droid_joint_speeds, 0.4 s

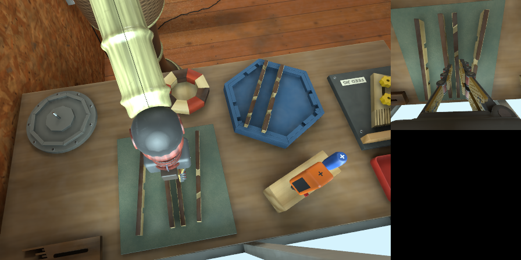R joints -27 65 25 29 0 60 11, 755 374 79, 0 0 -100, -28 96 0, 18. Torso joints 389. Camera 898 464 702, -40 -8 -91, -14 99 -2

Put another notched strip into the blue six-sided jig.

[0.00, 0.02, 0.02, -0.05, 0.00, 0.01, 0.00, 0.86, 0.000]
